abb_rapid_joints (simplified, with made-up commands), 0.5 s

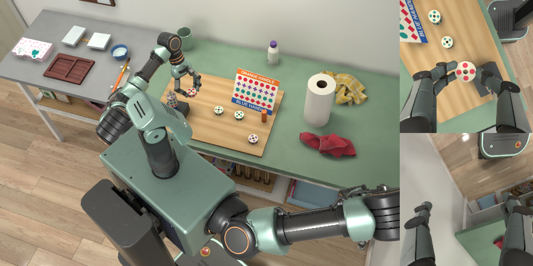R joints -46 136 124 91 -29 -37, 374 -356 154, 0 0 -100, 0 100 0, 126, tips 0 -75 146, 12 74 147, -12 74 147. L joints 21 42 82 60 -107 -6, 485 422 150, -3 -33 -94, -99 10 0, 30, tips 0 24 145, 12 -24 146, -12 -23 146. Torso joints 720. Base. Camera -185 -492 1516, 33 45 -83, 68 -72 -12
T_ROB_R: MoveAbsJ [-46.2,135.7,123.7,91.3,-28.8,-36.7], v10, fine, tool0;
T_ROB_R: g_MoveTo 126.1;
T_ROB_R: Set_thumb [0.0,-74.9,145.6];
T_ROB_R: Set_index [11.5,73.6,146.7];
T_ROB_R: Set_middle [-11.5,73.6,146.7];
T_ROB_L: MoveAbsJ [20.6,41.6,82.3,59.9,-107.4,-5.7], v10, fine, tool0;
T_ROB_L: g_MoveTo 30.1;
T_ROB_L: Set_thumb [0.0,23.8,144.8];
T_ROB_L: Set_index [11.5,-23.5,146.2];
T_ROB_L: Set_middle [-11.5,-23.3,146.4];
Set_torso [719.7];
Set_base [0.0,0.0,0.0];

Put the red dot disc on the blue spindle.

T_ROB_R: MoveAbsJ [-46.3,135.8,123.6,91.5,-28.7,-36.9], v10, fine, tool0;
T_ROB_L: MoveAbsJ [8.8,64.6,93.0,84.9,-102.0,-3.8], v300, fine, tool0;
T_ROB_L: g_MoveTo 15.4;
T_ROB_L: Set_thumb [0.0,7.9,139.6];
T_ROB_L: Set_index [11.5,-10.0,142.4];
T_ROB_L: Set_middle [-11.5,-10.8,143.0];
Set_base [0.0,-0.1,0.0];
